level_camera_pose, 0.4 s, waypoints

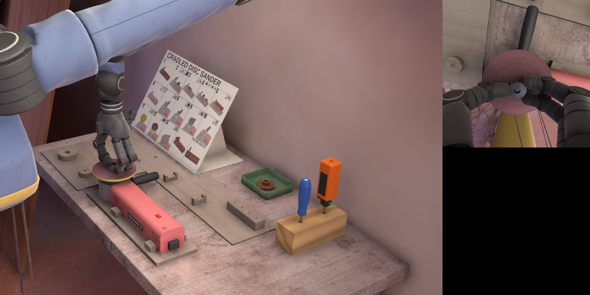R -263 927 1696, 1 100 -1, 70 -1 -71, 18, tips 0 -21 158, 15 20 160, -15 20 160. Base. Camera 1026, 2 45 89, 100 -5 0
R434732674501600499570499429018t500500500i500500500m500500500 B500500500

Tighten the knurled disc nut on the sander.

R434732674501600500500500400004t500517491i500484491m500485493
